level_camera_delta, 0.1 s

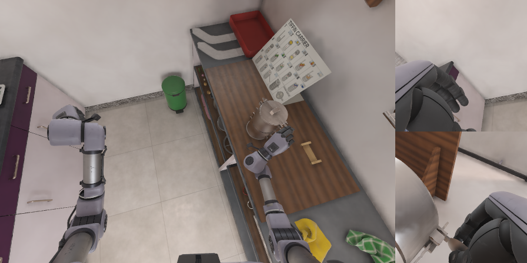R 415 633 255, 83 7 56, -3 -99 16, 2, tips 15 35 124, 21 53 125, 5 50 124, -12 43 55, -28 40 51. L -470 561 269, -18 97 18, 68 25 -69, 32, tips 16 -23 125, 23 -71 125, 5 -70 125, -13 -71 122, -33 -72 109. Base. Camera 856, 0 93 36, 100 0 0

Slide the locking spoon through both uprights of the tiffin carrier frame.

R500500500500500500501t500500500i500501500m500501500r500500500l500500500 L500500500500500500501t500500500i500499500m500500500r500501500l500500500 B500500500
